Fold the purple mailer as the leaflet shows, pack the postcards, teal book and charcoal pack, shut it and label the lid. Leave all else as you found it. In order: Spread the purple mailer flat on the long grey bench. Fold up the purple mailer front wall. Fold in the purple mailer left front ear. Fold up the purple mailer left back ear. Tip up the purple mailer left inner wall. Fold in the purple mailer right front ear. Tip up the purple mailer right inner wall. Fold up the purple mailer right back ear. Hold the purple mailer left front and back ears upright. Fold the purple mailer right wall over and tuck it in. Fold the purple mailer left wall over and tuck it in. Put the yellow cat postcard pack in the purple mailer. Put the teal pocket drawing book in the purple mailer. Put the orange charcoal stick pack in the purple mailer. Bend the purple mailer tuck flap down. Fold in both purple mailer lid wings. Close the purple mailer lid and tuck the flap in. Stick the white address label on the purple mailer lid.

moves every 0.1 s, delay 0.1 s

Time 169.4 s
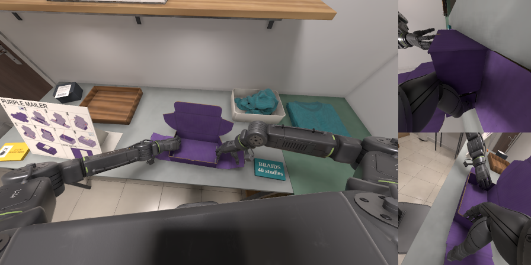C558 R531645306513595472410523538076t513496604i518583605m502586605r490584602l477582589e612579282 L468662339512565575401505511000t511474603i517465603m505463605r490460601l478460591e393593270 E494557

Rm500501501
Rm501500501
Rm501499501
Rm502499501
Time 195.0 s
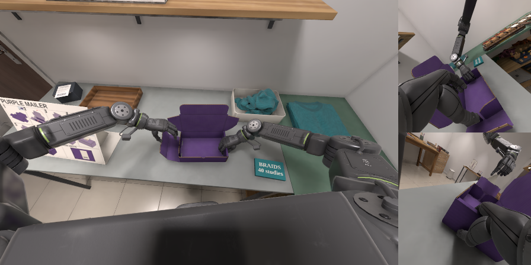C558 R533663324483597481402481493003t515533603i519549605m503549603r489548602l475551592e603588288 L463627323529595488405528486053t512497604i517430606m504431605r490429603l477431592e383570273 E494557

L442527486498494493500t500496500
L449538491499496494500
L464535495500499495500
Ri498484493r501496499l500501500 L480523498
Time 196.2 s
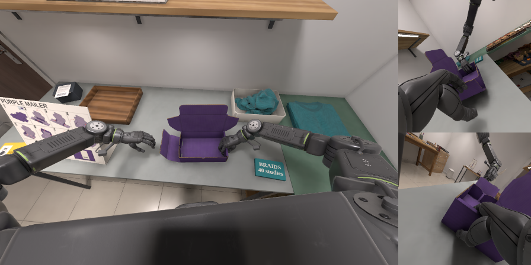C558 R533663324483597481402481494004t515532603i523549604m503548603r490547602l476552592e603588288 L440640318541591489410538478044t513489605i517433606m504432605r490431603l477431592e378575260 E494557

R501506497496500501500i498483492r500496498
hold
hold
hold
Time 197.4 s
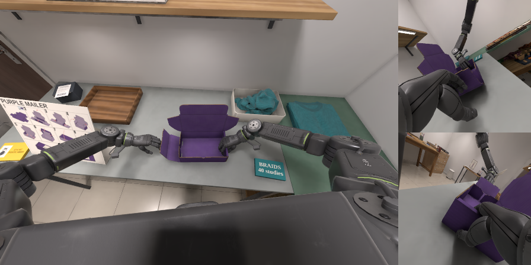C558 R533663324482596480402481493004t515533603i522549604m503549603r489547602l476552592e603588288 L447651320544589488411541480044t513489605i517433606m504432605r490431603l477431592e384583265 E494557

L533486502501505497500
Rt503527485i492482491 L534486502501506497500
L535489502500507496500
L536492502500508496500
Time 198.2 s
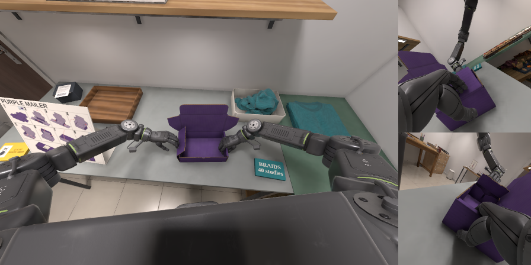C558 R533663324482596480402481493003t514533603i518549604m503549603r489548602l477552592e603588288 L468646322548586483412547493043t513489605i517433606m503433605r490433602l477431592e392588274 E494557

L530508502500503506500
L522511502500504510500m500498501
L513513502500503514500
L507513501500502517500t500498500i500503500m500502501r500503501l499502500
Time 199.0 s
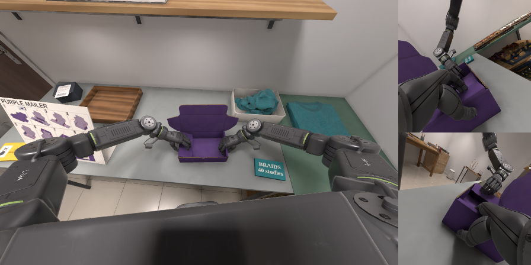C558 R533663324483596480402481493004t514533603i520549605m504549604r490548602l476550591e603588288 L479652323527594480404527498039t513486605i517435605m504433605r490435602l477434592e400585285 E494557

L501507500500500512500r500501500e507487514
L501506500500500510500i500503500m500503500l500503500
L500506500500500507500t500493499i500503500m500503500r500501500l500503500
L498507499t500491499i500504500m500504500
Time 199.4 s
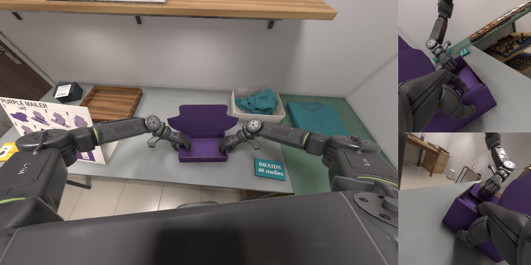C558 R533663324483596480402481493004t514533603i520549605m504549604r490548602l476550591e603588288 L478654323514597480401514498033t513483604i517439605m504436605r490436602l477439592e402581289 E494557

L496509499500500500500t500490498i500504499r500501500l500502500
L496510499500500497500t500489498i500505499m500504500r500501500l500502500
L495511500500501496500t500489498i500506499m500504500l500503500
L495511500500502495500t500490498i500506499m500504499r500502500
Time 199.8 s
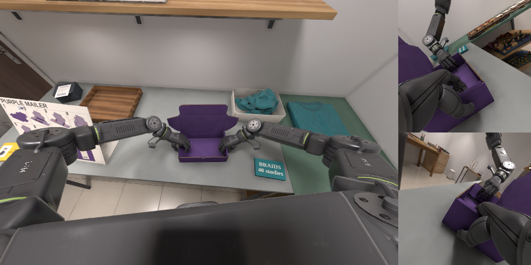C558 R533663324483596480402481493004t514533603i520549605m504549604r490548602l476550591e603588288 L477656323512597480401512498024t513478603i517443604m504440605r490437602l477441592e402581289 E494557

L496510500t500489498i500506499m500504499l500502500
L496509500499501496500t500489497i500508498m500504499r500502500l500502500
L496508500t500489497i499510498m500505499r500502500l500502500
L497507500500500497500t499489497r500502500l500502500
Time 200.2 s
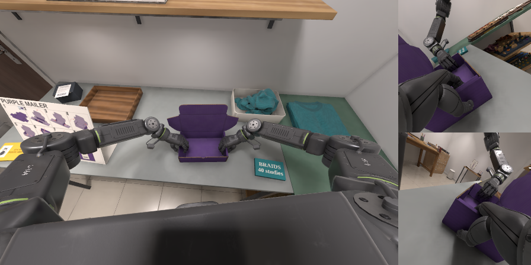C558 R533663324483596480402481493004t514533603i520549605m504549604r490548602l476550591e602588289 L476658323516597480401516500017t514473603i518444604m504443604r490439602l477444592e402584288 E494557

L498506500t499489497i499512497m500505499r500502500
L498505500500500498500t499489497i500512497m500505499r500502500l500502500
L498505500500500497500t499488496i500513496m500506498r500503500
L498506500500500496500t499487495i499514495m500507498l501503499
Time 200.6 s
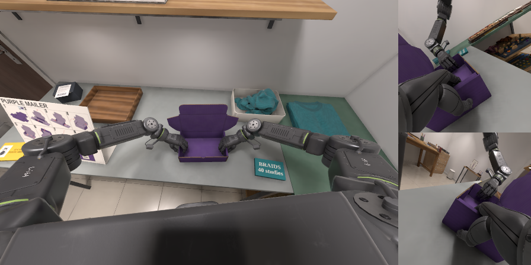C558 R533663324483596480402481493004t514533603i520549605m504549604r490548602l476550591e602588289 L475658323518596480402519500012t514470602i518445605m504444604r490442602l477445592e402585287 E494557

L498506499500500495500t499486495i499515495r500503499
L498505499500500494500
Lt499486495i499516495m500507498r500503499
Lt499485494i499516494r500502500
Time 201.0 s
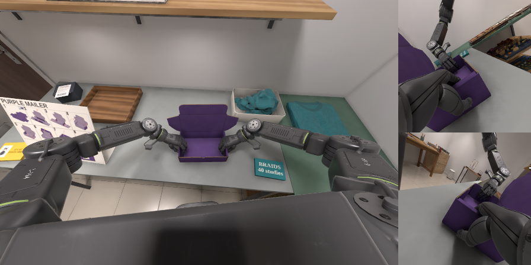C558 R533663324483596480402481493004t514533603i520549605m504549604r490548602l476550591e602588289 L475658323523595479403523501009t514468602i518446605m504446604r490445601l477446591e402587285 E494557

hold
L500505500t499484493i500518493m500508497r500502500
hold
Lt499483493i499518493r500503499
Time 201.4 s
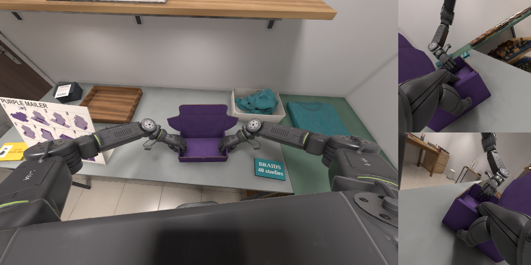C558 R533663324483596480402481493004t514533603i520549605m504549604r490548602l476550591e602588289 L474659323525595479403526501008t514467601i518446605m504446605r490446602l477446591e402588285 E494557

hold
hold
L500507499t498487495i498514495
L500510499500499499500t497491497i499512496m500506497
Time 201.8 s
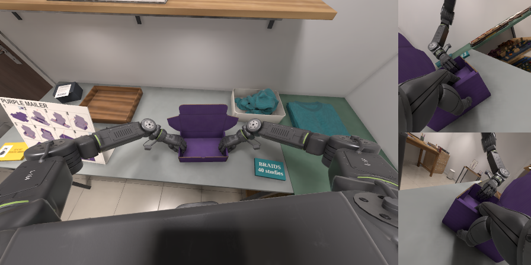C558 R533663324483596480402481493004t514533603i520549605m504549604r490548602l476550591e602588289 L474659323525595479403526501007t515467601i518447605m504447605r490447601l477446591e402588285 E494557

L500513499t497494498i499510497m500505498r500501500
L500515499t500491497i500508498m500502499l500500501
L500517500500500501500t500492498
L500517499500500503500t500493498i500506498
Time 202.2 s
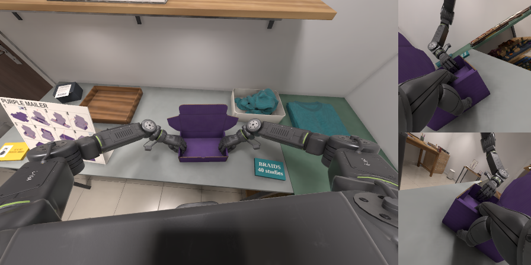C558 R533663324483596480402481493004t514533603i520549605m504549604r490548602l476550591e602588289 L474660324526595480404526501007t515467601i518448605m504448604r490447601l477445592e402589285 E494557

L500519499499499504500m500501500l500502499
L499519499498499505500t499493498i499505499
hold
Lt499493498i500503499m500499500
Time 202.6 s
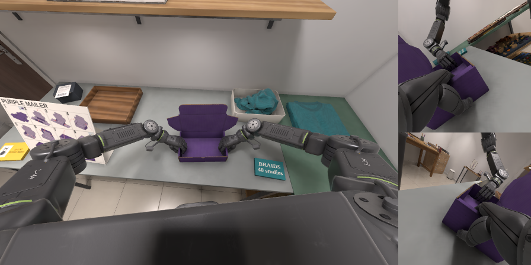C558 R533663325483596480402481493004t514533603i520549605m504549604r490548602l476550591e602588289 L474663324520596482402521503006t515468602i517450604m504449604r490448601l477446591e403589286 E494557

L499512498t499494498
Ll501500500
L499511498496498499500
hold
L499510498t498495499i499502500l500499500
L499505498496498500500t498497499i499501500
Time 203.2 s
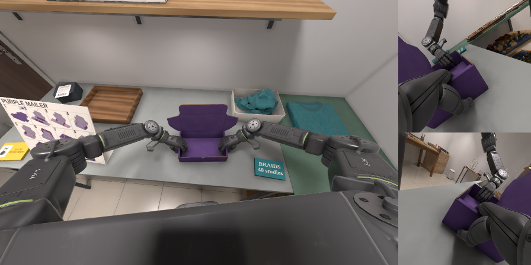C558 R533663325483596480402481493004t514533603i520549605m504549604r490548602l476550591e602588289 L474663324519597483402520503007t516468602i518450604m504448604r490448601l477446591e404589286 E494557

L499501497496498501500t498498500i499500500m500499501r500499501e500497502
L499500497t498499500
Lt499497500i500501500m500501501
Li501502500r500501500
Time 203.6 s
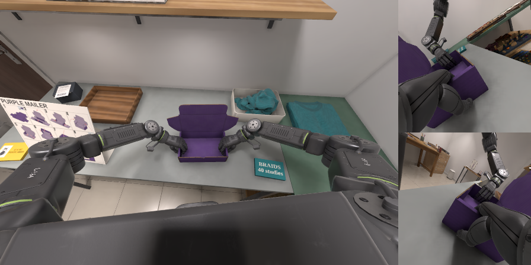C558 R533663324483596480402481492004t514533603i520549605m504549604r490548602l476550591e602588289 L474663324518597482402518502009t514469603i517449604m503447605r490447602l476445591e403588286 E494557

hold
Li500503499
Lm500501499
Rt501520491i498489496m500497499r500498499 Li500502500m500501500
R501503497496502502500t500507498i499496499m500499500r500499500 L499500499498499498500t500499500i500501500
R500500498496503503500t500499500i500501500m500501500r500501500l500501500 L499498499498499497500t500501500i500499500m500499500r500499500l500499500
R500497499497504504500t500499500i500501500m500501500r500501500l500502500 L499497499498499496500t500501500i500498500m500498500r500498500l500498500
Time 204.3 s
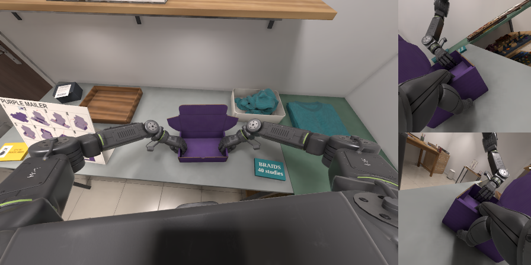C558 R533663324483596480402481493005t514532603i520550605m503549604r490548602l476550591e602588288 L474663323518596481402518501007t514470603i517450605m504449605r490448602l476445591e403587286 E494557

R500495500t500499500i500502500m500502500r500502500l500502500 L500495499t500502500i500498500m500496500r500497500l500498500
R500491500498503499500t500499499i501503500m500503500r500503500l500503500 L500492499499500501500t500502500i500497500m500496500r500497500l500497500
R500486500499502495500t500495500i500506500m500506500r500508500l500505500 L500487499500500505500t500506500i500494500m500494500r500494500l500495500
R500474499500502493500t500487500i499511500m500512501r500508500l500511500 L500475498501499507500t500513501i500488501m500489501r500491500l500490501
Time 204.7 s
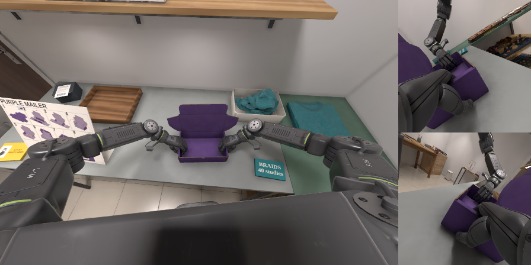C558 R532662323481596478402479495010t514528604i520552605m503551604r490550602l476553591e603587287 L475661323520596479402520501013t514472603i517447605m504446605r490445602l476442591e403587285 E494557

R499463498501503493500t499481500i498516500m500514501r500512500l501516500 L500464498501497508500t499518501i500484501m500486501r500489500l500484500
R499461496503507492500t499480500i498518500m500515501r500515501l499518500 L501460496504493509500t499521501i500482500m500482500r500486501l500486500e483461506
R500464494506512491500t499481501i499518500m500517501r500520500l500516498 L501464494506488509500t499521500i500482499m500483500r500484501l501487497
R502470493508516491500t500482500i499515500m500520500r500518501l501513496 L498470492508484509500t500518500i500482499m500481500r500481500l501489496
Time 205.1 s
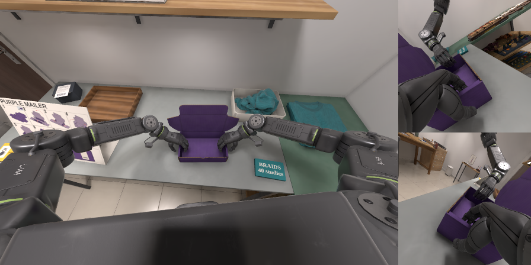C558 R533653323488597479401488499043t513511604i518568605m503566605r490564602l476570592e607581287 L474652322511597481401511498046t513489605i517431606m503431606r490433602l475426592e399579287 E494557

R506475492508519492500t500484499i500513500m500519500r500518499l501511495e520473486 L494475492508481508500t500515498i500486499m500485500r500483499l501491496
R512481493507521494500e520475483 L487481492506480506500
R518486495505522496500i500506499r500508499l500504498 L481486494505478504500l500495497
R523490496504523497500r500504500 L477490495504477503500
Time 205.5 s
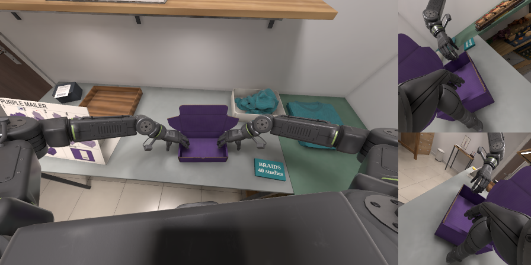C558 R535644322495599489401497517081t513491604i518586605m503588606r489586602l476585587e613572283 L472644321504600491402502480081t513509604i518411604m503411606r490412602l477415587e393566287 E494557

R524492496503523497500 L475491495503477502500
R525492496503523497500 L475492495503477502500
R525493496503523497500 L475493495503477502500
R525493496503523497500 L475493495503477503500
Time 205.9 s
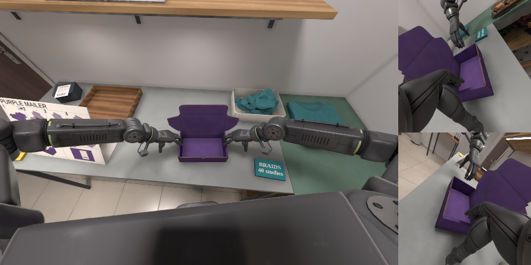C558 R542641321497600495409499541081t513490603i518589604m503590606r489590602l477586587e619567275 L465641320503600496410501457081t512510603i518411604m503410605r490410602l477415587e386561280 E494557

R524493497503522497500 L475493497503478503500
R518494498503516498500 L482494498503484502500
L489497499
L496499499501496501500
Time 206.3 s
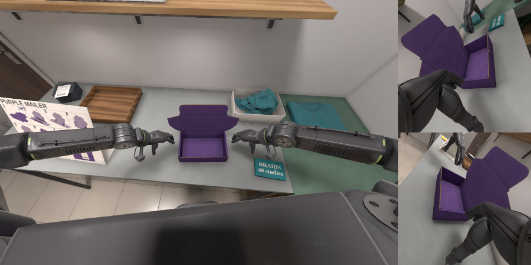C558 R550639321499600498421500561081t513490603i518589604m503590606r489590602l477586587e623563268 L457639319500600499422500437081t512511603i518411604m503410605r490410602l477415587e380563271 E494557

hold
hold
L500499499
hold
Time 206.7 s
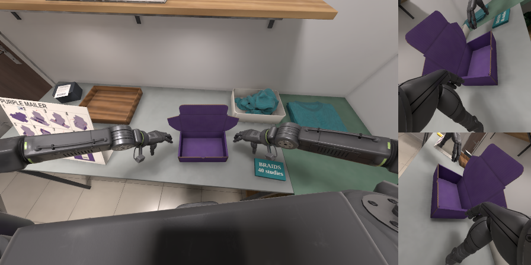C558 R551639321499600499422500563081t513490603i518589604m503590606r489590602l477586587e623562267 L456639319500600500424500435081t512510603i518411604m503410605r490410602l477414587e380564270 E494557

hold
R500500498
R500500498
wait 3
L500500485
L500500470
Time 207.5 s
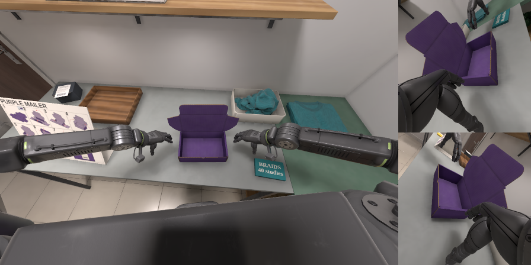C558 R551639320499600499422500563081t513490603i518589604m503590606r489590602l477586587e623562267 L456639319500600500424500435081t512510603i518411604m503410605r490410602l477413586e380564270 E494557

L500500458
R499499498 L499499455
L500499466
L500500480
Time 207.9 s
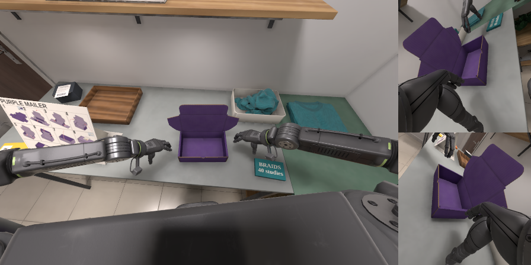C558 R551639320499600499422500563081t513490603i518589604m503590606r489590602l477586587e624562267 L456639307500600500424500435081t512510603i518411604m503410605r490410602l477413586e377565264 E494557

hold
L500500497
hold
hold
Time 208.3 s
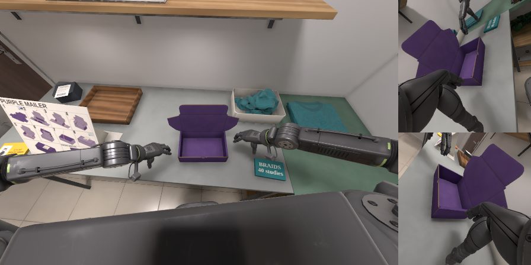C558 R551639320499600499422500563081t513490603i518589604m503590606r489590602l477586587e623562267 L456639304500600500424500435081t512510603i518411604m503410605r490410602l477413586e376566261 E494557

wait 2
L499500499
L499501498
hold
L499500498
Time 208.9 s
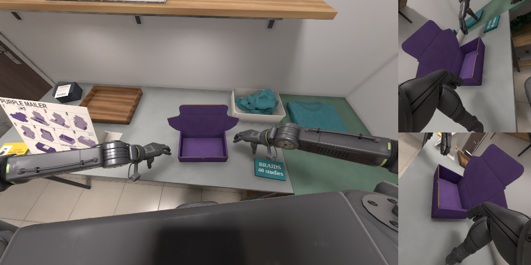C558 R551639320499600499422500563081t513490603i518589604m503590606r489590602l477586587e623562267 L456639304500600500424500435081t512510603i518411604m503410605r490410602l477413586e376566261 E494557

R500499499
hold
hold
hold
B500504500
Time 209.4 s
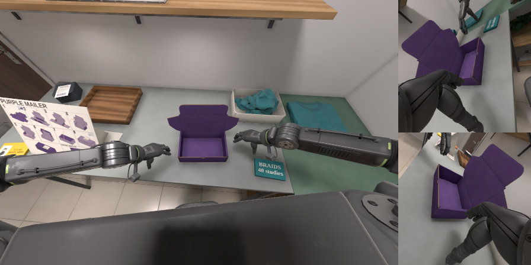C558 R551639320499600499422500563081t513490603i518589604m503590606r489590602l477586587e624562267 L456639304500600500424500435081t512510603i518411604m503410605r490410602l477413586e376566260 E494557

B499510499
B498517498
B498525498
B497532497
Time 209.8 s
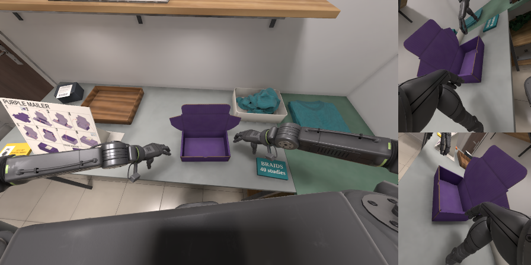C558 R550639320499600499422500563081t513490603i518589604m503590606r489590602l477586587e624562267 L455639304499600500424499435081t512510603i518411604m503410605r490410602l477413586e376566260 E494557

B497539496
B496545496
B496550496
B495555495
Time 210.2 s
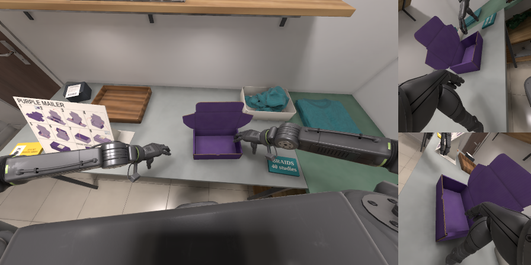C558 R551639320499600499422500563081t513490603i518589604m503590606r489590602l477586587e625562268 L456639304499600500424500435081t512510603i518411604m503410605r490410602l477413586e377566260 E494557

B495560495
B495564494
B495566494
B494569494
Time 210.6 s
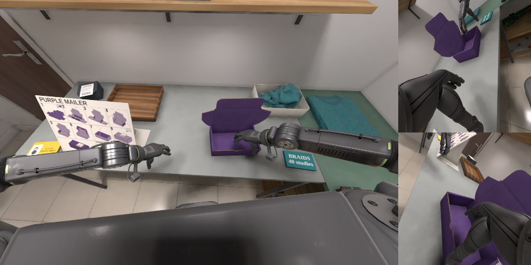C558 R551639320499600499422500563081t513490603i518589604m503590606r489590602l477586587e627562268 L456639304500600500424500435081t512510603i518411604m503410605r490410602l477413586e379566261 E494557

B494571494
B494572493
B494572493
B494572494
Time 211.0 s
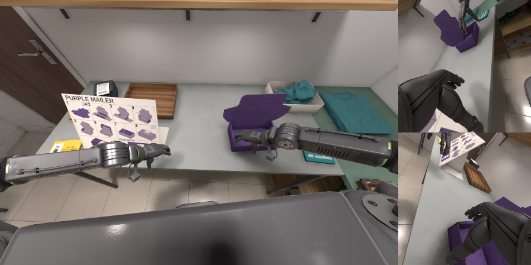C558 R551639320499600499422500563081t513490603i518589604m503590606r489590602l477586587e627562268 L456639304500600500424500435081t512510603i518411604m503410605r490410602l477413586e379566261 E494557

B495570494
B495568494
B495565494
B495562495
